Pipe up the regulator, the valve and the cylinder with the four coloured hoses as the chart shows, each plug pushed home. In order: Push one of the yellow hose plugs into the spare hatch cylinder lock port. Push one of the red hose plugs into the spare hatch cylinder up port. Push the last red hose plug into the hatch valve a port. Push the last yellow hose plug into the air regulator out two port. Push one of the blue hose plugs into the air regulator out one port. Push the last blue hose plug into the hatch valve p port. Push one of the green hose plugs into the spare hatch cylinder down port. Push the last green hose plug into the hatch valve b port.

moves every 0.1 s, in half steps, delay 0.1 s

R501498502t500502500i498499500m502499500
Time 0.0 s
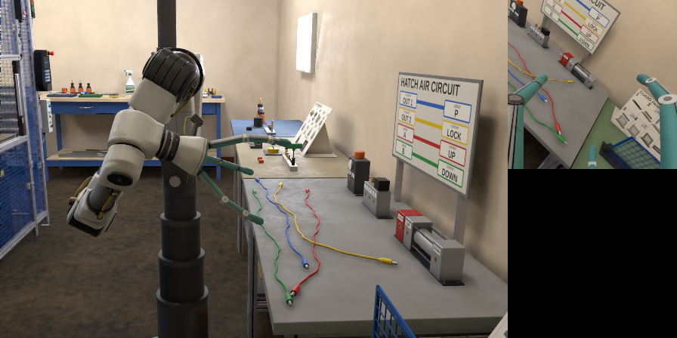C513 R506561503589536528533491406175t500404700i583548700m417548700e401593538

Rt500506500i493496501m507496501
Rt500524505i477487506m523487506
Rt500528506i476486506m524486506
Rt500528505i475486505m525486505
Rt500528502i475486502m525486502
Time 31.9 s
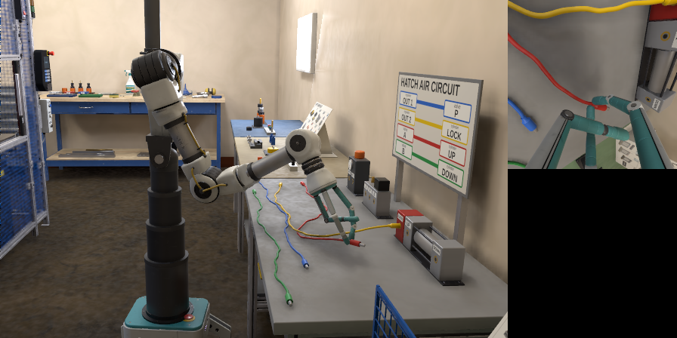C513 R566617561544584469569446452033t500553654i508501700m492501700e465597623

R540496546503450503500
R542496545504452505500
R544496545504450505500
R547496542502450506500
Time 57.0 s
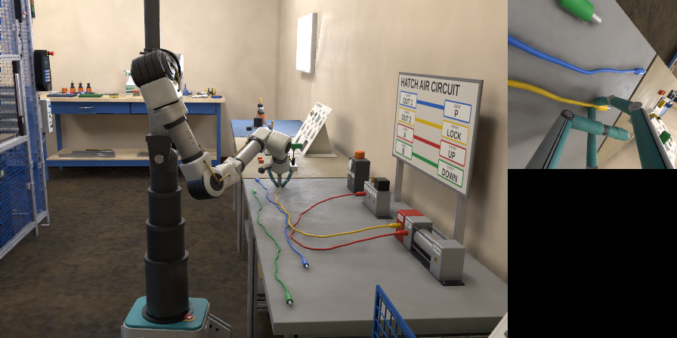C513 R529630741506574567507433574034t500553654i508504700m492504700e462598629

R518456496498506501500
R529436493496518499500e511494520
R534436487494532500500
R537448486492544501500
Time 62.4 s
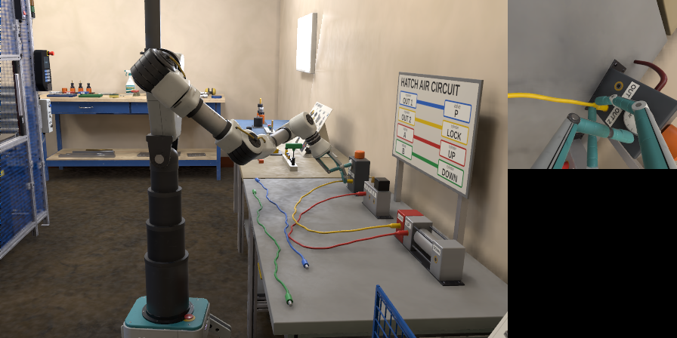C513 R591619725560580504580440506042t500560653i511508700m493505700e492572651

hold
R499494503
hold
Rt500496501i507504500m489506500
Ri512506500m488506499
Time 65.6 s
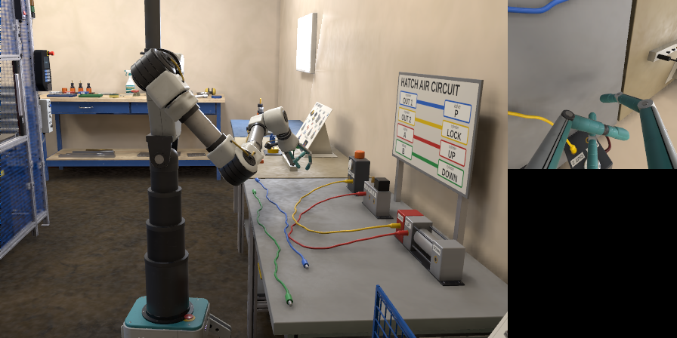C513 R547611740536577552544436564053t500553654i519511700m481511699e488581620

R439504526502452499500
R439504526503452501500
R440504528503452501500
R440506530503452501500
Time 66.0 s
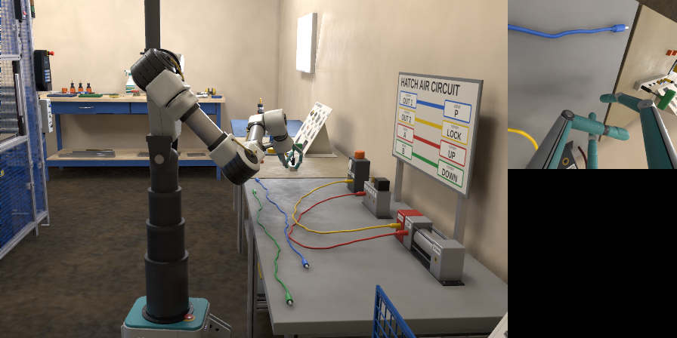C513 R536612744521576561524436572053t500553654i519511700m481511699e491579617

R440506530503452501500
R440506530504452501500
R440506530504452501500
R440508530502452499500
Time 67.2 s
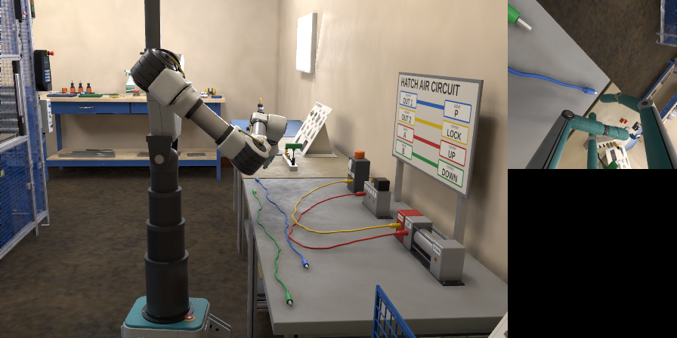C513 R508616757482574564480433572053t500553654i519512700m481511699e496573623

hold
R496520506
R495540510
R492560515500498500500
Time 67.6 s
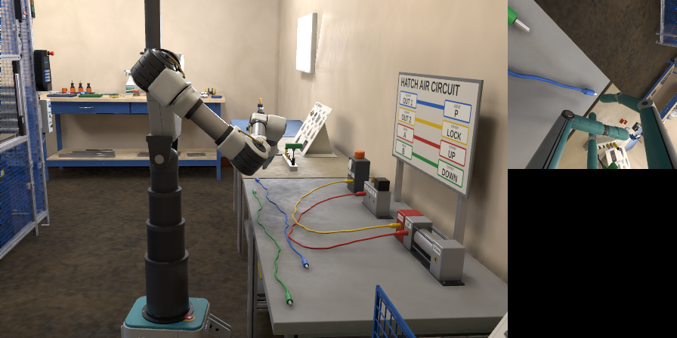C513 R507619758481574564480433572053t500553654i519512700m481511699e495574623

R492566515
R494560513
R494550506499500498500
R497528503
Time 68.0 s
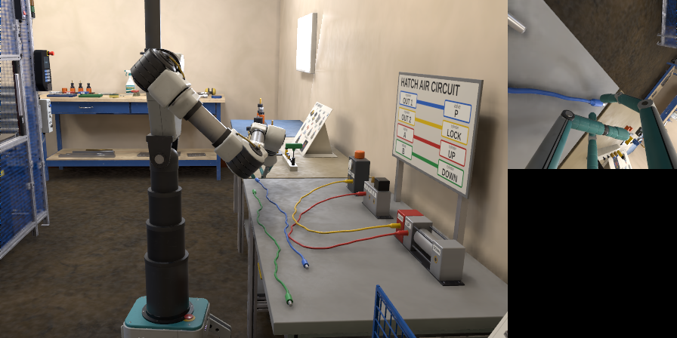C513 R507629760481574564480433571053t500553654i519512700m481511699e492577625

R498514501
hold
hold
hold
Ri490494500m510494500
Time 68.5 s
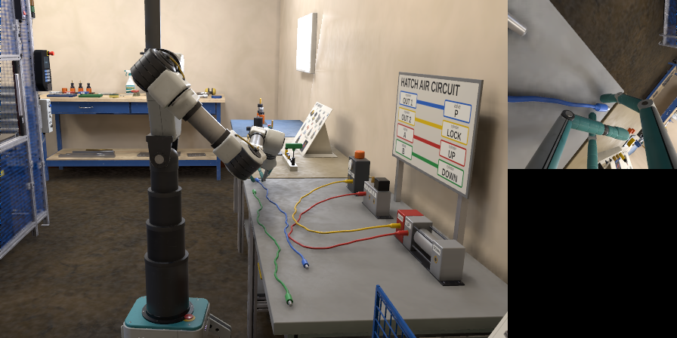C513 R507631759481574564479433571053t500553654i519512700m481511699e492578625

Ri485491499m514492499
Ri485491498m515491498
Ri486491496m515491497
Ri482488494m516490496
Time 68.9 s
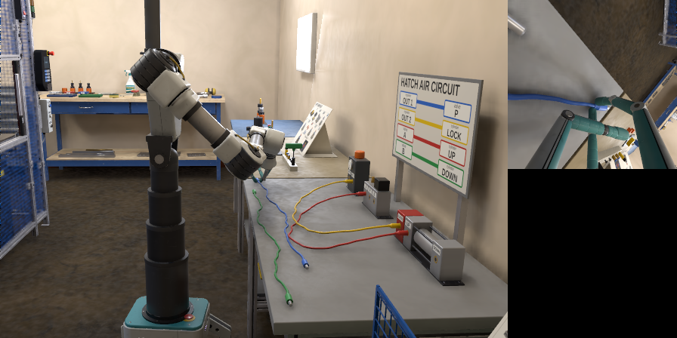C513 R506630760481574565479433571037t500553654i509505700m491505700e492578625

Ri481487492m518489494
Ri478487490m521489491
Ri477489490m523490490
Ri476491490m524492490
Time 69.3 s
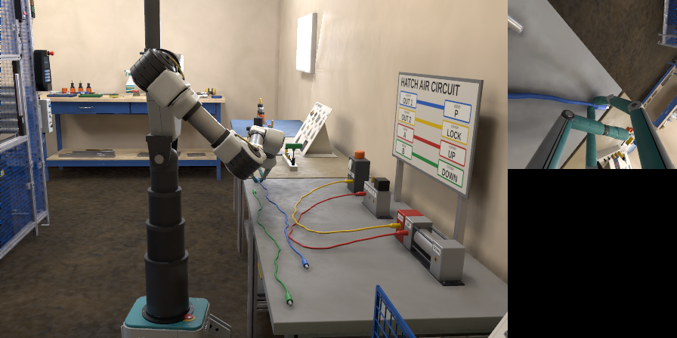C513 R506630760481574565479433571034t500553654i508502700m491502700e492578626

Ri475494490m526494490
Ri474496490m527496490
Ri473497489m528498489
Ri472498489m528499489
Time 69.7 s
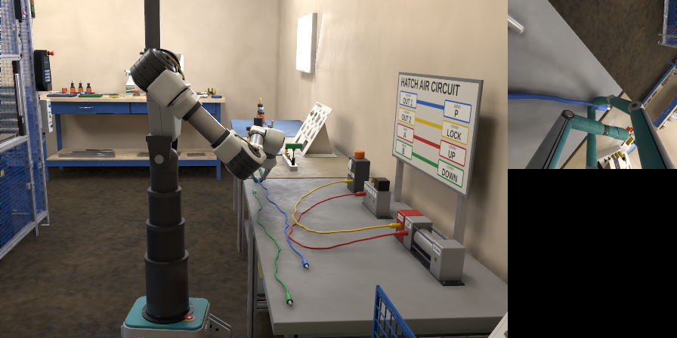C513 R507630760481574565479433571034t500553654i508503700m492503700e492578625

Ri472499489m528499489
R503492501i472499489m528499489
R510468499
R523446495498510501500
R537432486496524499500
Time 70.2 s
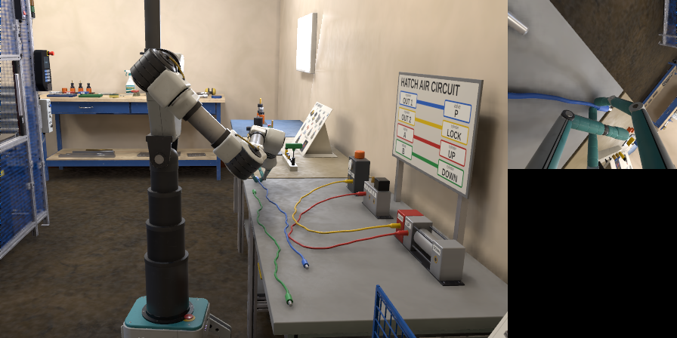C513 R508628759482574564480433571036t500553654i508506700m492506700e493577625

R546440481496538499500
R552452479493544498500
R552470479494548500500
R553480481494548500500
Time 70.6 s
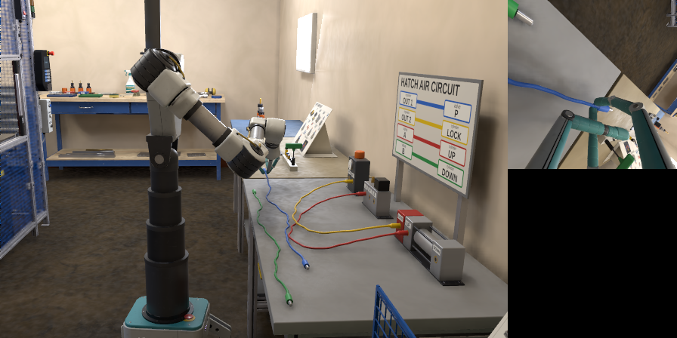C513 R516619756495576565494435576036t500553654i508506700m492506700e493577622

R553488481494550500500
R553494481494550500500
R553498481494550500500
R553498483494550500500
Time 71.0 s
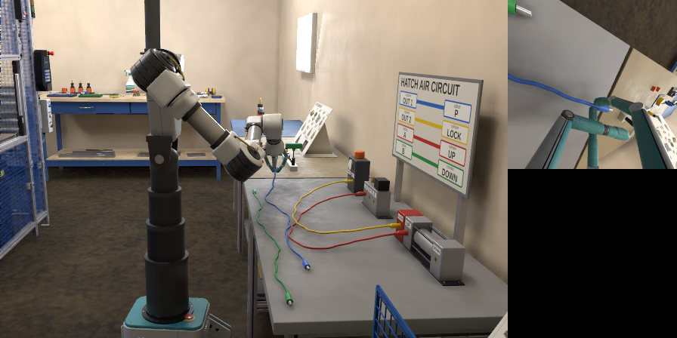C513 R526617752512578561517438577036t500553654i508506700m492506700e490580623

R555498482494550500500
R556498484494548500500
R556496484494548502500
R556498484494548502500
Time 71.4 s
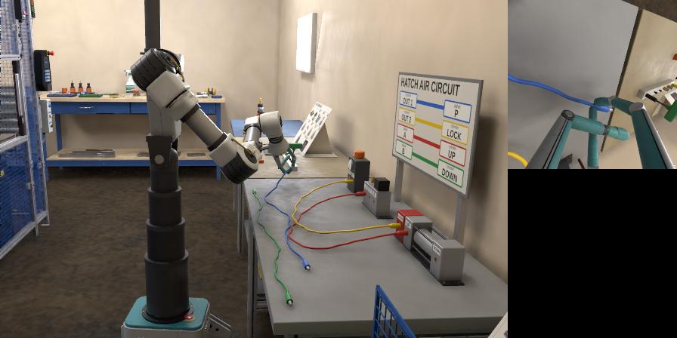C513 R537617748527580553538441571036t500553654i508506700m492506700e488582627

R556498484494550502500
R556496486494550502500e499496542
R556496486494550502500
R557496488495550504500
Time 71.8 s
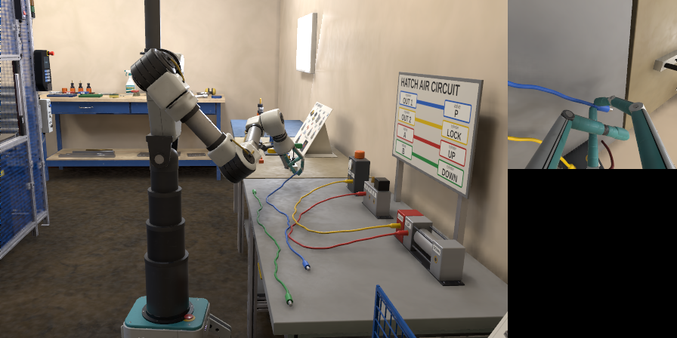C513 R547617744539583541557444559036t500553654i508506700m492506700e487582634

R559498487495550504500
R559498487497550503500
R561498489497548503500
R561498489497548503500
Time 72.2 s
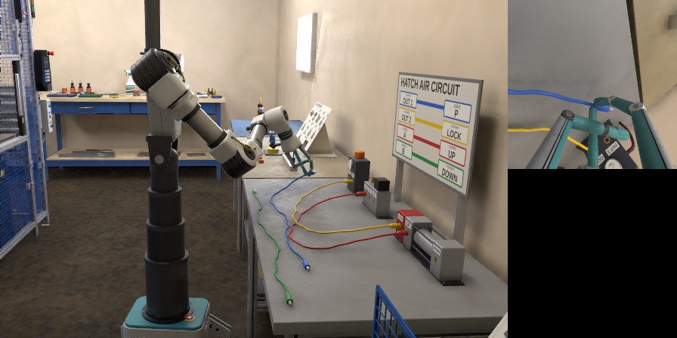C513 R558617741546584527573446542036t500553654i508506700m492506700e487580643

R562498490497548505500
R563502494497550505500
R570504496497546505500e518450568
R578508500497540503500e532432561
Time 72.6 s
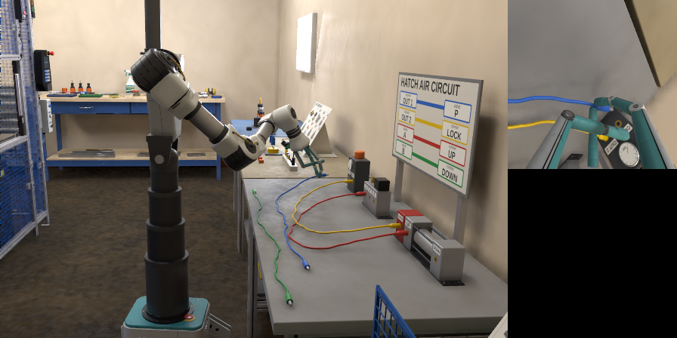C513 R569618738549586512584450520036t500553654i508506700m492506700e489574654

R578510502499530503500e538428547
R570508503
R549506501
hold
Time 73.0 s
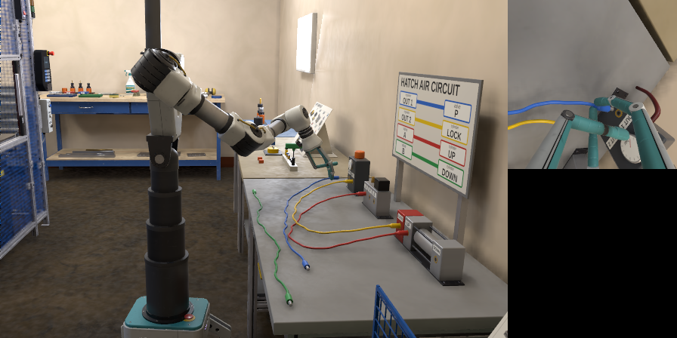C513 R582620738549587503587451507036t500553654i508506700m492506700e494563661

R508500499
hold
hold
R498498501499500498500
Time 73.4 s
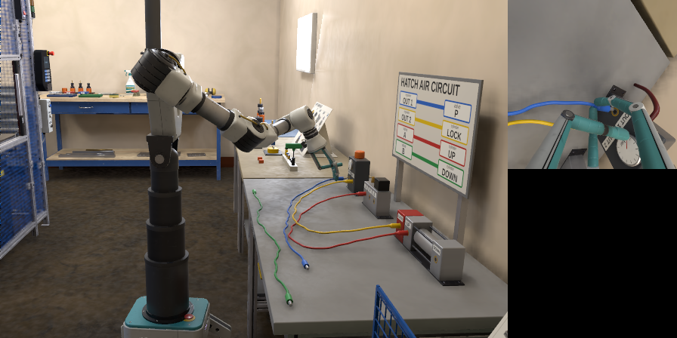C513 R584620738549587504587451507036t500553654i508506700m492506700e494563662

hold
hold
R501496497
R504494494
R507494496
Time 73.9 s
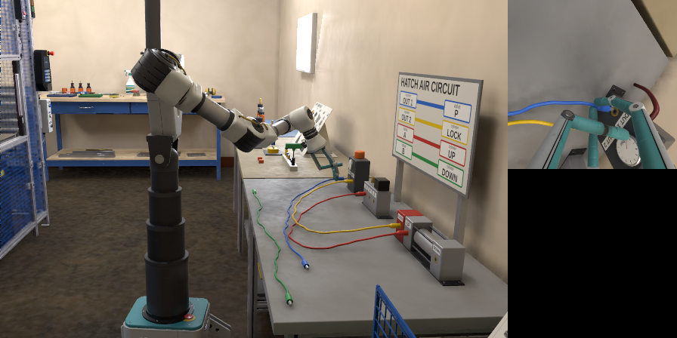C513 R584620738549587503587451507036t500553654i508506700m492506700e494563662

R508494498
R508496499
R511496501e511482503
R512498505501500496500e512482498
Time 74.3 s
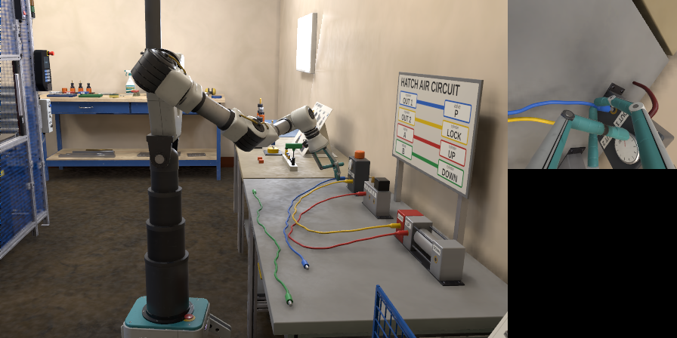C513 R586619737549587503587451507036t500553654i508506700m492506700e495562662

R513496506501500491500e513486494
R512498505501500485500
R514496504501500479500
R520496502502500480500
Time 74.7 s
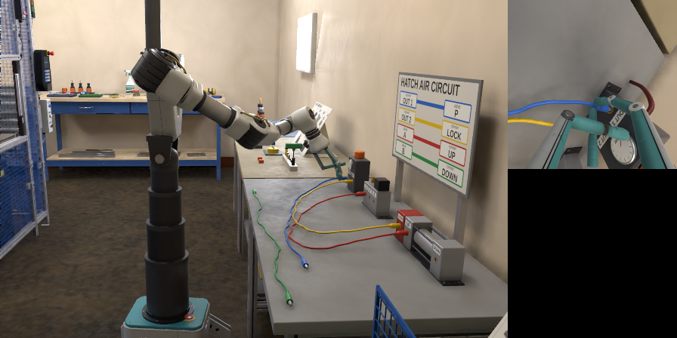C513 R588619738554584504584446506035t500553654i508504700m492505700e496561660

R524494503
R535488503
R541488504501500496500
R537488503
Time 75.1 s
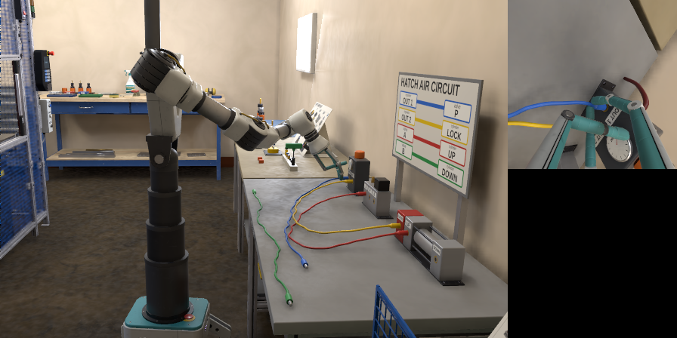C513 R592619739559581504581441506034t500553654i507498698m492498699e496560662

R521492501
R504498499
R487502498
R478504497
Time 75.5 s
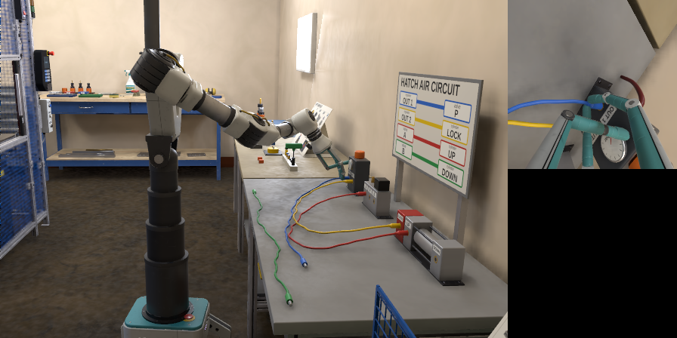C513 R593618739559581504580441506036t500553654i507494697m491494698e496560662

R473504496
R480502498
hold
hold
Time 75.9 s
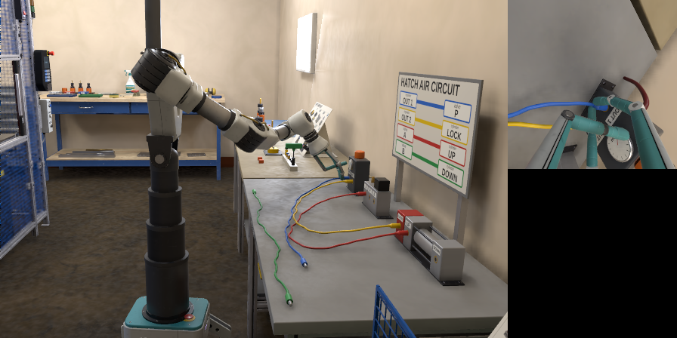C513 R590620738560580504580440506035t500553654i508505700m492505700e495563659

R494496500
hold
hold
Ri513507500m487507500
Ri511506499m489506499
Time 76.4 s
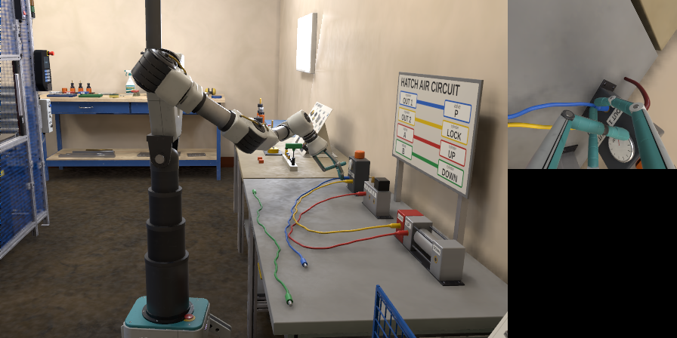C513 R589620738560580504580440506038t500553654i508507700m491507700e495563659

Ri510504498m490504498
Ri509503499m491503499
Ri503501500m497500500
Ri501500501m500500501
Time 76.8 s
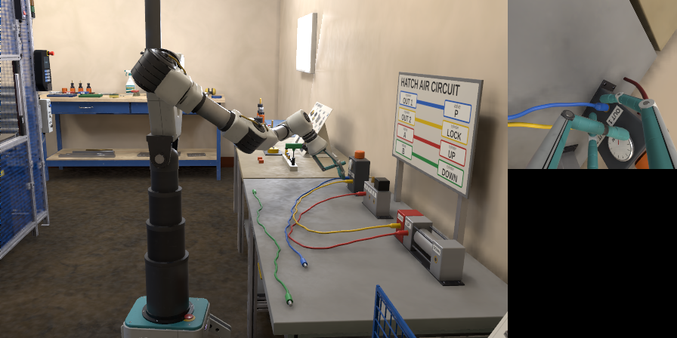C513 R589619738560580504580440506056t500553654i521513699m479513699e495564659

hold
Rm502499500
Ri499499500
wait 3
R484476495
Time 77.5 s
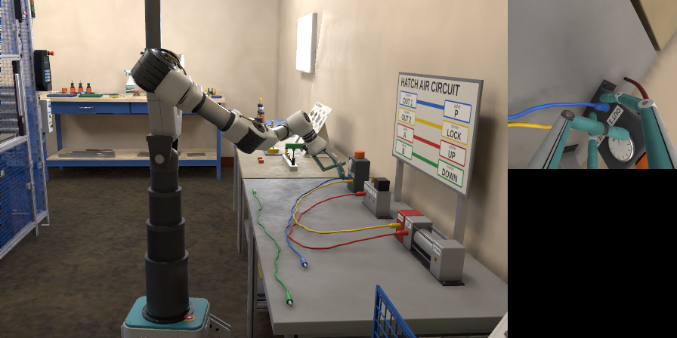C513 R589619738560580504580440506053t500553654i519511699m481512700e495564659

R470456485e510508467
R461444450500504500500e513522435
R459448412500510500500e510532413
R466462381499518498500e502540403
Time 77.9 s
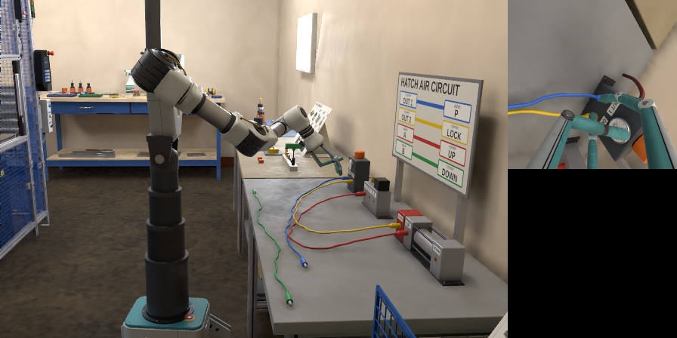C513 R584612732560580504580440504052t500553654i519511699m481512700e497567650

R473474364499526498500e495540407
R479486358499534498500e489538415
R485494358499538498500e486534425
R488500359497540499500e484530430
